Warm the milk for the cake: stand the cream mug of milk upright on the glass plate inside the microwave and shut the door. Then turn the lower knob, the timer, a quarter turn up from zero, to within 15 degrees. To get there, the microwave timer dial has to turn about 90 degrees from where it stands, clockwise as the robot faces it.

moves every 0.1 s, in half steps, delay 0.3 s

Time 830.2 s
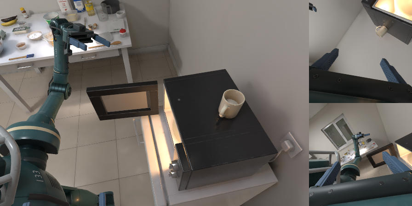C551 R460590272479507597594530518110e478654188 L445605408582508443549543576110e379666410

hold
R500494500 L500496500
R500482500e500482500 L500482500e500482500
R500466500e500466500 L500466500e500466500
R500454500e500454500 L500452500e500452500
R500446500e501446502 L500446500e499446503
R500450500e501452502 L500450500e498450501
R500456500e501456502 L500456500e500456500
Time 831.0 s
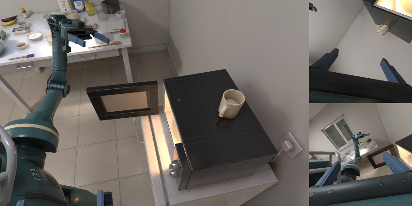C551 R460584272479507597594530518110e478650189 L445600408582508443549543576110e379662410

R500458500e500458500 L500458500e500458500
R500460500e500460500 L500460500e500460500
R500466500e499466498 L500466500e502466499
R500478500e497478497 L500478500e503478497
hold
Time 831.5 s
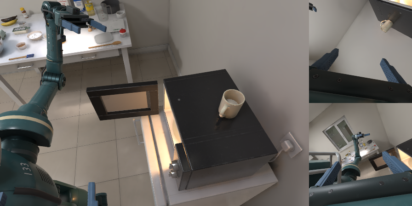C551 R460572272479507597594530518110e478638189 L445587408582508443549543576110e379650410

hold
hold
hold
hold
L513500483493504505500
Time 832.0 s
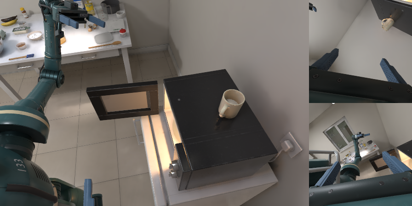C551 R460568272479507597594530518110e478633189 L445583408582508443549543576110e380645410

L527502464485506512500
L549504437475510520500
L564504414467516525500
L576506400459518528500
L579508396453516530500
L575522404448512528500
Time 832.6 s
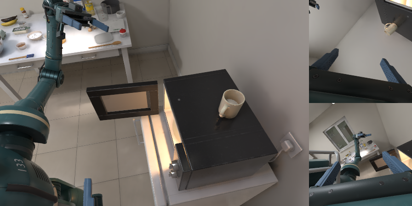C551 R460568272479507597594530518110e478633189 L450584401579508439548554569110e379644410

L569536415444504523500
L560550431441496520500
L551560443440490518500
L544568452439486514500e476568475
L539572460443482513500e467558474
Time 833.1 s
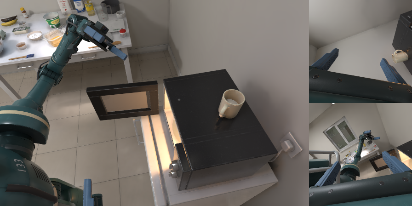C551 R460568272479507597594530518110e478633189 L469588375570498428537587533110e379643410

L534576470445478512500e463546475
L530580476444476510500e460528478
L527586480444476510500e465510487
L524586485446474509500e482500496
L523586487446472509500
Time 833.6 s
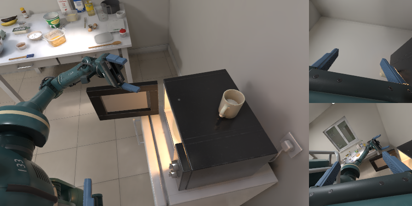C551 R460568272479507597594530518110e478633189 L481606363580474446523597488110e373659404

L524584491447472511500
L530582493445472512500
L536576493445472514500
L543570495446474516500
L549564495447476517500
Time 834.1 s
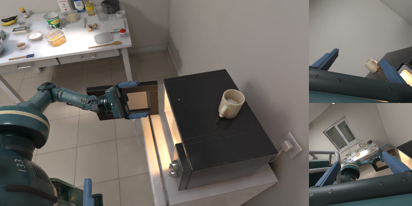C551 R460568272479507597594530518110e478633189 L486626359591464479522584450110e371663402

L560554495445476518500
L569542496446478520500
L583526499446480522500
L595508503449482523500
L609488507450484525500e650482434
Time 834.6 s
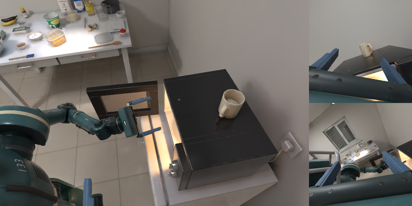C551 R460568272479507597594530518110e478633189 L499646357595478521530551419110e389686385

L616472508452488526500
L614464509454490525500
L605466508458492524500
L579474507466494519500
L553480506477496513500
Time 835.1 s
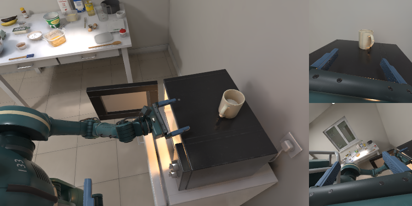C551 R460568272479507597594530518110e478633189 L525647357591513538536518408110e424687366

L526490507
L508496505496498501500
hold
hold
hold
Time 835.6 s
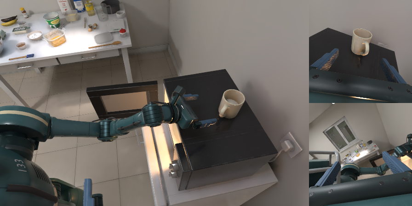C551 R460568272479507597594530518110e478633189 L543640358586536536538501408110e445672356

hold
hold
L499502503
hold
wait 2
L515506505
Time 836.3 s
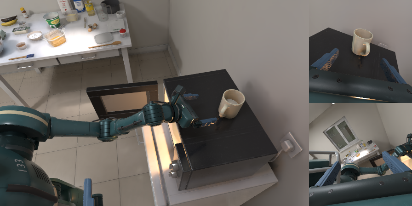C551 R460568272479507597594530518110e478633189 L543641358586536537539500408110e445672356

L532512512500498500500
L554522519
L566528523500496500500
L567526524
L559518521
L553514521499500498500
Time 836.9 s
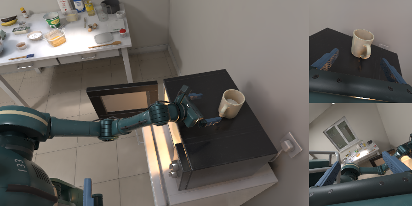C551 R460568272479507597594530518110e478633189 L550643361585536537540500408110e447670355

L551512522
L551510524
L549508523
L543506518
L533504515
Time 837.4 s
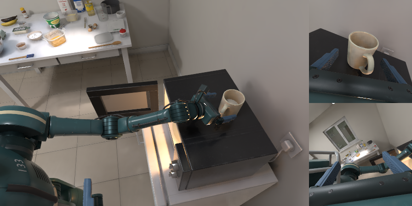C551 R460568272479507597594530518110e478633189 L565648367585536539542500409110e452662353

L520502508
hold
hold
hold
hold
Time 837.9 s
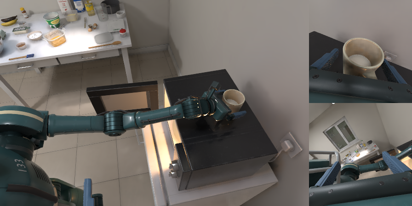C551 R460568272479507597594530518110e478633189 L575650371585536539542500409110e457653352

hold
hold
L502500499
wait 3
L500500500500500500460
L500500500500500500460
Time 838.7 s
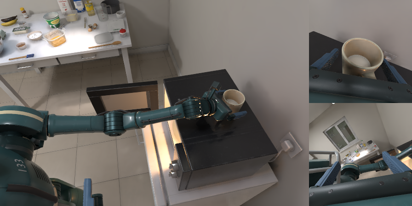C551 R460568272479507597594530518110e478633189 L576650371585536539542500409110e457652352

L500500500500500500460
L500500500500500500460
L500500500500500500460
L500500500500500500460
L500500500500500500490
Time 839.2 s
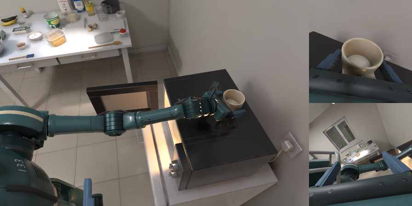C551 R460568272479507597594530518110e478633189 L576650371585536539542500409090e457652352

L500500500500500500490
L500500500500500500490
hold
hold
hold
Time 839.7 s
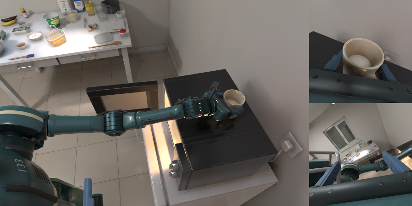C551 R460568272479507597594530518110e478633189 L576650371585536539542500409078e457652352

hold
L495486498
L490472495
L481460494
L466460493
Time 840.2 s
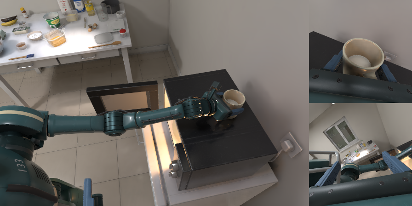C551 R460568272479507597594530518110e478633189 L576650371585536539542500409078e457652352

L443474491e477540524
L422486490
L404496488502502499500
L395496487
L391496487
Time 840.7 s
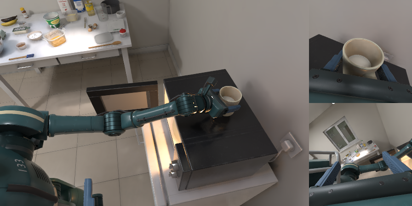C551 R460568272479507597594530518110e478633189 L568643370585536539541500409078e455657354

L389496488500502500500
L387496488
L386498486e446544522
L390498485e446538522
L393502488500502500500e447536517
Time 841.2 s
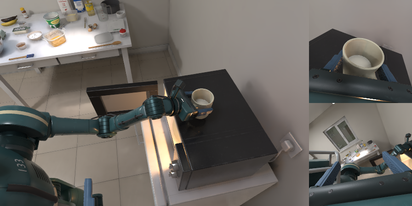C551 R460568272479507597594530518110e478633189 L541642366586536537540500408078e441674361

L403512491e444536514
L419526494500502500500
L438544495
L457562499
L475582503502502499500
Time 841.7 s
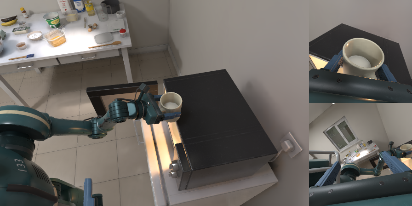C551 R460568272479507597594530518110e478633189 L513643363586536535538500407078e427684366

L488598507
L496610508500502500500
L501608508500502500500
L501610508e427514497
L501608508500502500500
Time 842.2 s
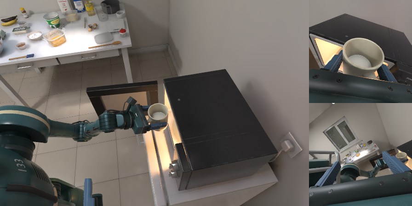C551 R460568272479507597594530518110e478633189 L503662363587536534537500407078e406694366

L500600506
L500584506500502500500
L500562504
L499542503
L500518500
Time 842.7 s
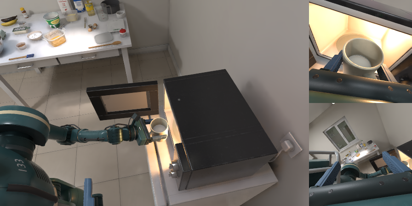C551 R460568272479507597594530518110e478633189 L503690365587536533535500406078e387698364

L500506500
hold
hold
hold
hold
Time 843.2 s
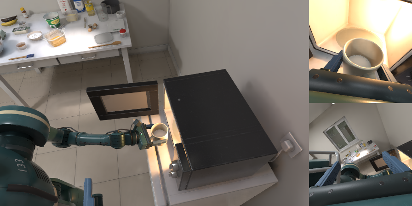C551 R460568272479507597594530518110e478633189 L503700366588536533535500406077e384699362

L499496498
hold
L497496499
hold
hold
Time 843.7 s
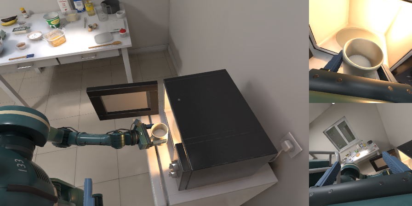C551 R460568272479507597594530518110e478633189 L503700366587536533535500406077e384699362

hold
L515498505
L532498512
L552498519
L567500524
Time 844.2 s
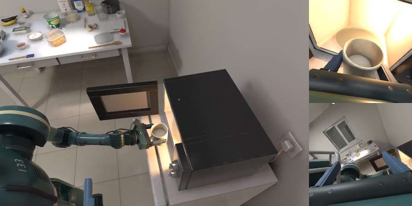C551 R460568272479507597594530518110e478633189 L503700366588536533535500406077e383699362

L577500529
L583500533e576480517
L587498534500502500500
L585498535
L579498530
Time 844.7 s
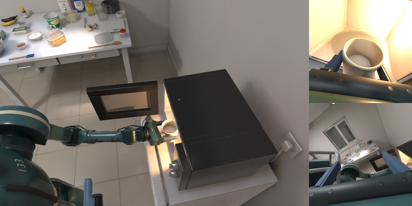C551 R460568272479507597594530518110e478633189 L517701371588536533535500406078e397698363

L572500529
L559502521
L549504518
L539506513
L529506510
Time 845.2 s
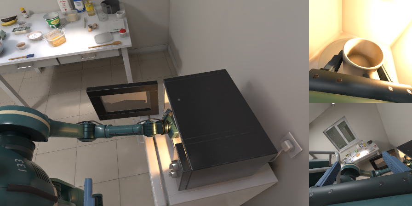C551 R460568272479507597594530518110e478633189 L539701380588536532534500406078e417691365

L517502506
hold
hold
hold
L499500498
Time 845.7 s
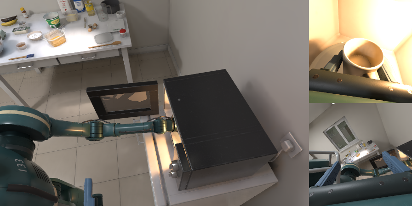C551 R460568272479507597594530518110e478633189 L549703383588536532534501406077e426686364

L499504498
L498508501
L498510501
L500498500
hold
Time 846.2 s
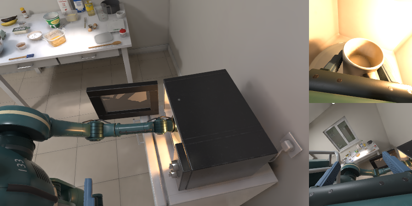C551 R460568272479507597594530518110e478633189 L549704383588536532534501406077e426686363

hold
hold
hold
hold
L499498498500500500524
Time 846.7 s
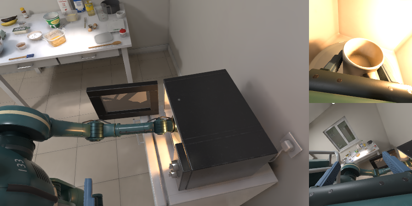C551 R460568272479507597594530518110e478633189 L549704383588536532534500406077e426687363

hold
L500500500
hold
hold
hold
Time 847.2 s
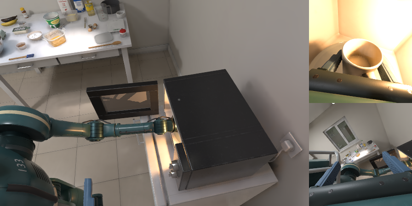C551 R460568272479507597594530518110e478633189 L549704383588536532534501406088e426686363

hold
L487500494
L468498488
L444496480
L424492473
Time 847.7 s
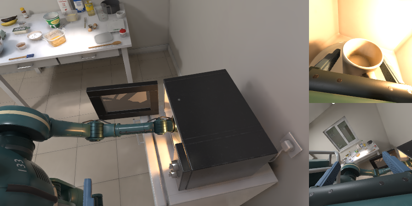C551 R460568272479507597594530518110e478633189 L549704383588536532534501406101e426686363

L407488466
L396484461
L385476459e399524509
L384464462498502501460e401512515
L388444469494504502460e412498526
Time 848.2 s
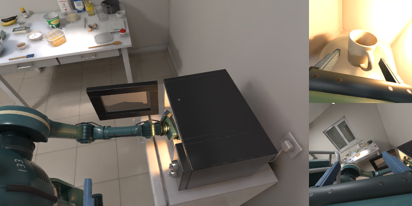C551 R460568272479507597594530518110e478633189 L533703377588536532534500406101e411694364

L399424482493506505460
L412406494492508507460
L424396502488512509460
L429394516484514510460
L429398533485516512460
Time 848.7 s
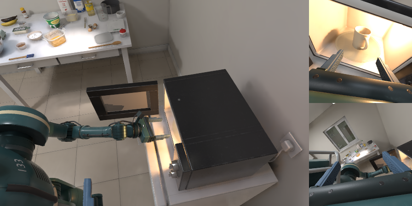C551 R460568272479507597594530518110e478633189 L504690369588538528531498405081e387696370

L431412555483516513460
L434428575481518513460
L438446593480520514464e450450538
L442460609480520514500e465466521
L444472614480520514500e480474516
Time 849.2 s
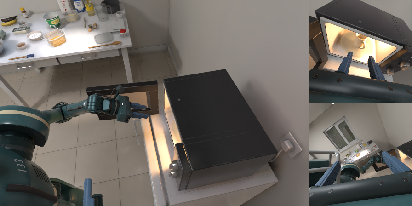C551 R460568272479507597594530518110e478633189 L486667374587548514521489403041e379681389

L442478615478520515500
L435482612476520515500
L427488602476522515500
L429502586478522515500
L443520564483516513500
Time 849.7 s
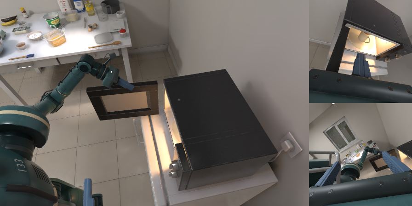C551 R460568272479507597594530518110e478633189 L469656402578560486505472404000e371671396

L460544540488510509500
L475568520493506505500
L487574505
L494562500
L497538499
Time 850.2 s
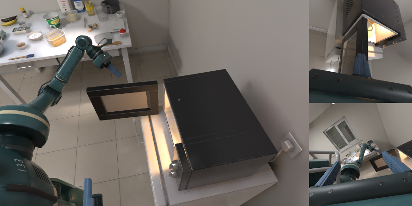C551 R460568272479507597594530518110e478633189 L453659421567564464494456411000e370665400

L498516501
hold
hold
L501500497
L501500487
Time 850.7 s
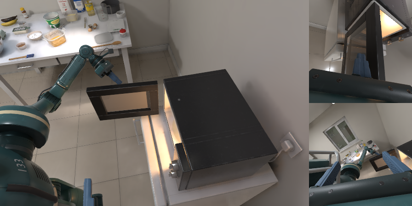C551 R460568272479507597594530518110e478633189 L451672422566564462493454411000e369671396

L504500475
L505498468501502502500
L508500463501504502500
L509500454500508500500
L512500445500512500500
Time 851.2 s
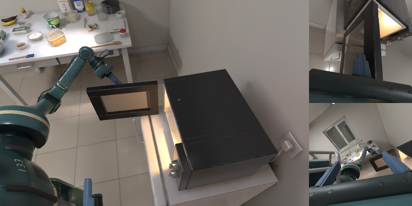C551 R460568272479507597594530518110e478633189 L452672419566565462494455411000e368672395

L514500439500516500500
L519500436500518500500
L524500433500516500500
L531500433500514500500
L538500435499512498500
